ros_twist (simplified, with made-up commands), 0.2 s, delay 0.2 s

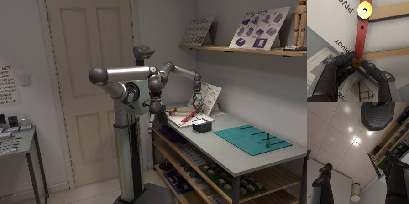R 378 -346 296, 0 -1 -100, 0 100 -1, 126, tips 0 -75 145, 23 74 147, 0 74 147, -23 74 147. L 196 716 72, 1 0 -100, -100 -3 -1, 19, tips 0 17 144, 23 -13 145, 0 -20 147, -23 -13 145. Base. Camera 1054 -1448 800, -51 82 -27, 85 52 -5

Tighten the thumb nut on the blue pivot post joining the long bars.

right_twist: {linear: {x: 0.000, y: 0.000, z: 0.000}, angular: {x: 0.00, y: 0.00, z: 0.00}}
right_gripper: {position: 0.126}
right_thumb: {thumb_x: 0.000, thumb_y: 0.000, thumb_z: 0.000}
right_index: {index_x: 0.000, index_y: 0.000, index_z: 0.000}
right_middle: {middle_x: 0.000, middle_y: 0.000, middle_z: 0.000}
right_ring: {ring_x: 0.000, ring_y: 0.000, ring_z: 0.000}
left_twist: {linear: {x: 0.003, y: 0.000, z: 0.000}, angular: {x: 0.00, y: -0.03, z: -2.06}}
left_gripper: {position: 0.004}
left_thumb: {thumb_x: 0.000, thumb_y: 0.000, thumb_z: 0.000}
left_index: {index_x: 0.000, index_y: 0.000, index_z: 0.000}
left_middle: {middle_x: 0.000, middle_y: 0.000, middle_z: 0.000}
left_ring: {ring_x: 0.000, ring_y: 0.000, ring_z: 0.000}
cmd_vel: {linear: {x: 0.000, y: 0.000}, angular: {z: 0.00}}
